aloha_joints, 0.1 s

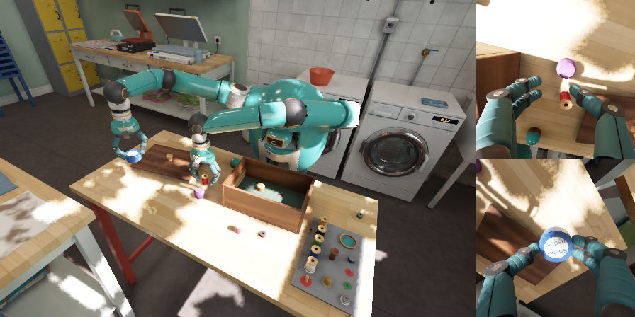R joints 114 94 -81 80 104 -96 53, 520 -480 160, 0 0 -100, 75 -66 0, 48, tips 0 -33 145, 12 32 146, -12 33 146. L joints 139 3 -100 52 -56 79 -10, 458 -204 81, -1 3 -100, 15 -99 -3, 42, tips 0 30 145, 12 -29 146, -12 -29 146. Torso joints 392. Base. Camera 1053 167 679, -75 -30 -58, -39 92 3
[2.431, 0.045, -1.754, 0.905, -0.976, 1.383, -0.171, 0.33, 0.000, 0.030, 0.145, 0.012, -0.029, 0.146, -0.012, -0.029, 0.146, 1.993, 1.637, -1.410, 1.389, 1.810, -1.673, 0.931, 0.38, 0.000, -0.033, 0.145, 0.012, 0.032, 0.146, -0.012, 0.033, 0.146, 0.392, 0.000, 0.000, 0.000]

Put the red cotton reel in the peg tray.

[2.418, 0.043, -1.761, 0.915, -0.986, 1.364, -0.164, 0.33, 0.000, 0.030, 0.145, 0.012, -0.029, 0.146, -0.012, -0.029, 0.146, 1.993, 1.637, -1.410, 1.389, 1.810, -1.674, 0.931, 0.26, 0.000, -0.022, 0.143, 0.012, 0.023, 0.145, -0.012, 0.023, 0.144, 0.392, 0.000, 0.000, 0.000]
